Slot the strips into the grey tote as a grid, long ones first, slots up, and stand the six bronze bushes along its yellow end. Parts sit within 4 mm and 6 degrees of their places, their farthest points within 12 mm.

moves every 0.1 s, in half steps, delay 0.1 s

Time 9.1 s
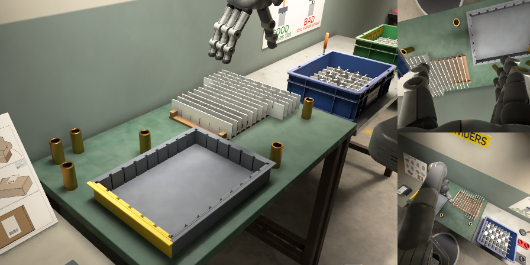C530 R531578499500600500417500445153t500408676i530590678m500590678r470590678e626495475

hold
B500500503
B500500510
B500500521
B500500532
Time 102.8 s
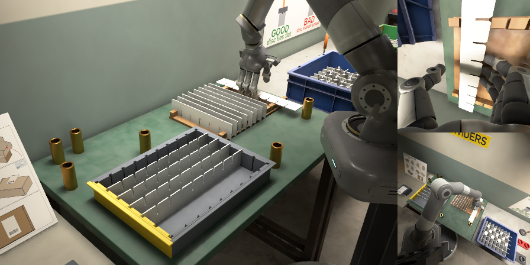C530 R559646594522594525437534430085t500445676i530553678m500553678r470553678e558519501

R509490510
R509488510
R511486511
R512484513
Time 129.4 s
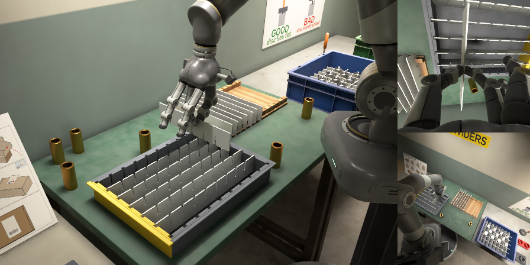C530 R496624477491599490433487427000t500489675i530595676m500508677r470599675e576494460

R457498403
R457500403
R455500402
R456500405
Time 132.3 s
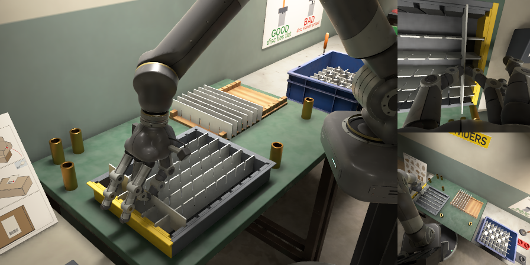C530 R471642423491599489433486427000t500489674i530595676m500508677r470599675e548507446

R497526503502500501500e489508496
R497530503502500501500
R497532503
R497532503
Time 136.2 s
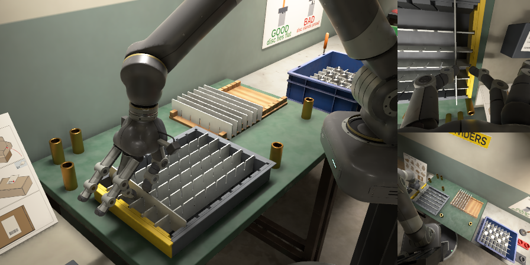C530 R469636418491599491433488427021t500479675i530625657m500522678r470625657e550506443

R529510475t500497501
R513516488
R503518497
R503520499
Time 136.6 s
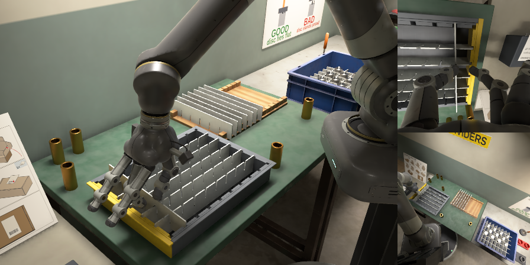C530 R473638415491599491433488427022t500477675i530625657m500522678r470625657e551505442

R501524498t500497501
R501526498t500496502
R499526497t500494503
hold
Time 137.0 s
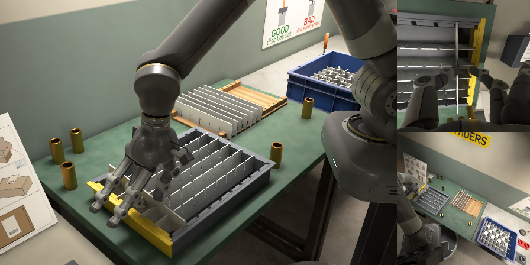C530 R473639416492599492432489427023t500477674i530625657m500522678r470625657e550506442

Rt500495503
hold
R497508497
R496498499t500499501
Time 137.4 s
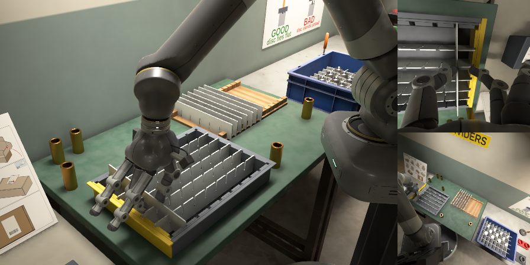C530 R473640415492599492432489427026t500473676i530625657m500522678r470625657e550506442

R494486504t500500501
R475478525t500502500
R455476549t500504500
R442488565t500504499
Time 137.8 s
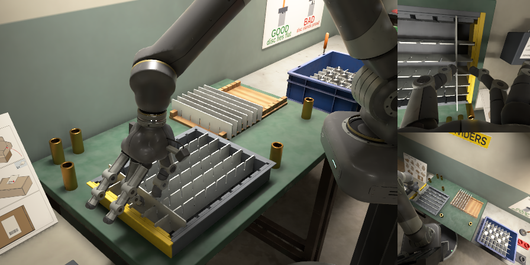C530 R468636420491599491433488427027t500473677i530625657m500522678r470625657e549507444

R437498572
R437500572499500502500
R438500570
R445500562
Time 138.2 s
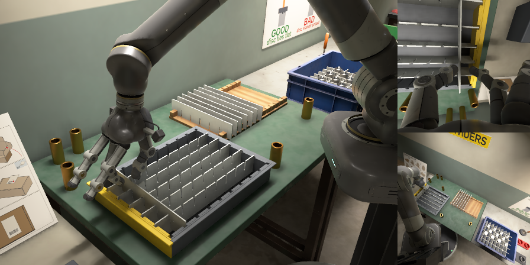C530 R454636436491599491433487427024t500475676i530625657m500522678r470625657e542512451

R457502549
R472506532
R484508517
hold
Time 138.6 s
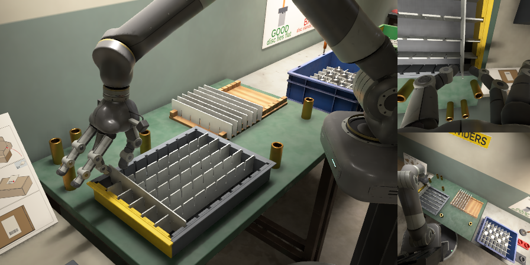C530 R447637444491599491433487427024t500475676i530625657m500522678r470625657e537516455

hold
R500500500
hold
R500502500t500505499m500496500
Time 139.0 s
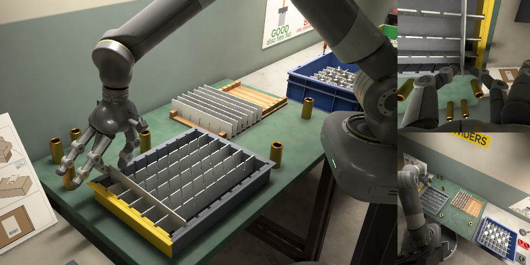C530 R447637444491599491433487427024t500475676i530625657m500522678r470625657e537517455

R503506497t500506499
R504512495m500496500
R503512497t500505500m500496500
R503508499t500505500m500496500
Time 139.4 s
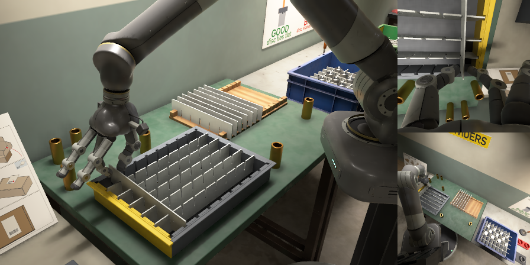C530 R447639444491599491433487427014t500481676i530625657m500518678r470625657e537517454

Rm500496500
R500502500t500505500m500496500
Rt500505500m500496500
Rm500495500
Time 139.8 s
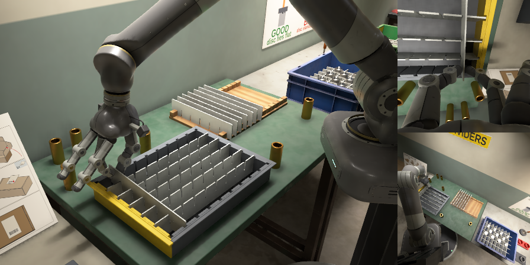C530 R448640444491599491433487427005t500486676i530625657m500513678r470625657e537517454

Rt500499500m500495500
Rt500499500m500495500
R500504500t500504499m500495498r500499501
R500510500t500514494i500497503m500483491r500494505
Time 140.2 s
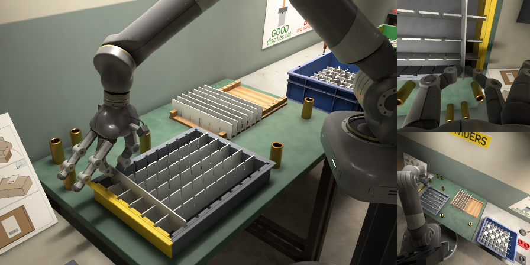C530 R448640444491599491433487427000t500486676i530625657m500509678r470625657e537517454

R501514503t500522490i500493506m500472484r500493506
R501518503t500523488i500491508m500469481r500492506
R499520502i500492506r500492506
R500520500i500492506r500492506
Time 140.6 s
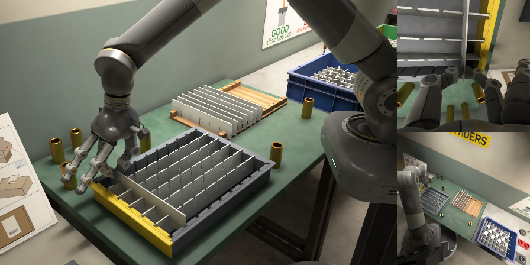C530 R447643444491599491433487427000t500489675i530616664m500508677r470616664e535518455

R501516498t500521489i500493505r500492505
R501514498i500497502r500492505
R501516498r500492505
R501516498i500501499m500469482r500492505
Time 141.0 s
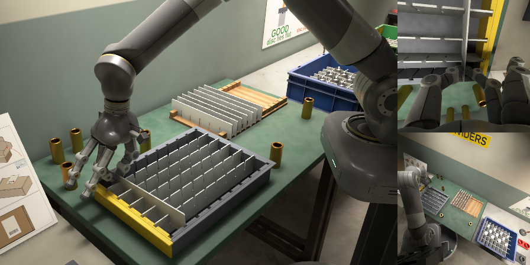C530 R447645445491599491433487427000t500489675i530606672m500508677r470606670e534520455

R501516498r500492505
Rr500492504
hold
hold
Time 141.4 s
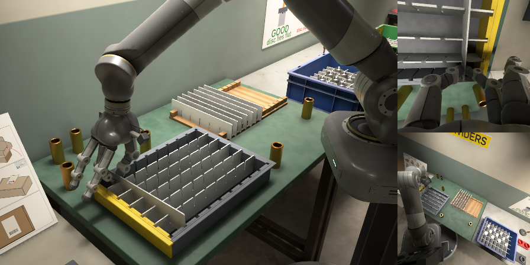C530 R447645445490599491433487427000t500490674i530603674m500509677r470597675e534520455

R501512498t500510495i500503498m500483492r500501500
R501508498t500499500i500501500m500499500r500503499
R501506498t500498500m500501500r500502499
R501502498t500497500m500502500
R501490498t500497500m500503500
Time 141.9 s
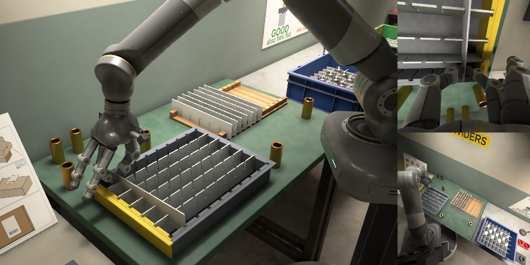C530 R447646444491599491433487427000t500487675i530603673m500511677r470599675e534520455

R503476497t500492500i500507496m500508500r500508496
R517470485t500491501i500514491m500508501r500516491
R533474470t500493501i500516488m500507501r500516490
R549482453i500513490r500513491
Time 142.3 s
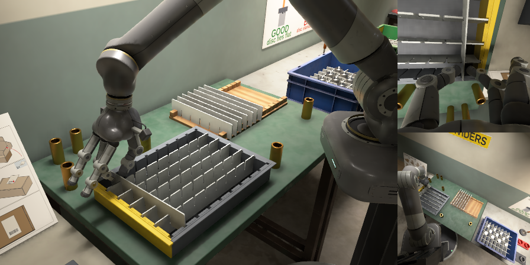C530 R451640441490599491433487427016t500479675i530614666m500518678r470612667e539515453

R562494441i500509492r500510492
R564498442i500509492r500509493
R561500445i500505496
R553502454i500505496r500504497
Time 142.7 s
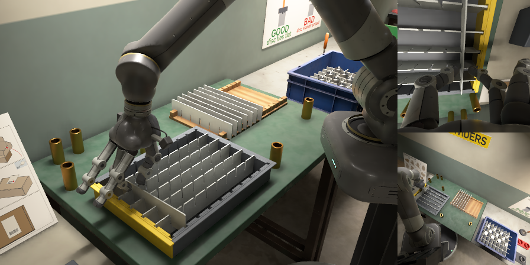C530 R464639428490599491433487427019t500478675i530621661m500520678r470623659e547508448

R540506464i500505496r500502498
R523510479i500502498
R510514491
R501510498
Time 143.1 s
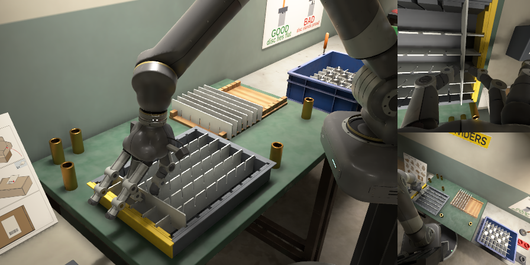C530 R470641423490599491433487427019t500478676i530624657m500520678r470625657e549507446

R500504500
hold
hold
Rt500503500m500496500
Rt500504500m500495500
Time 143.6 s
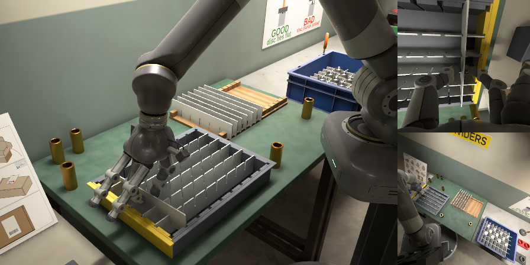C530 R470642423491599491433487427018t500478676i530624657m500519678r470625657e548507446

Rm500495500
Rt500504500m500495500
Rt500504500m500495500
Rt500504500m500495500
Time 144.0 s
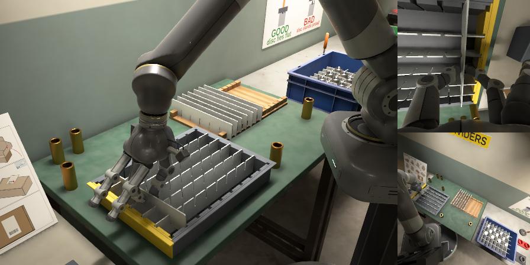C530 R470642423491599491433487427007t500483675i530624657m500513678r470625657e548507446

Rt500504500m500495500
Rt500504501m500495500
Rt500504501
Rt500503499i500499501m500493497r500499501
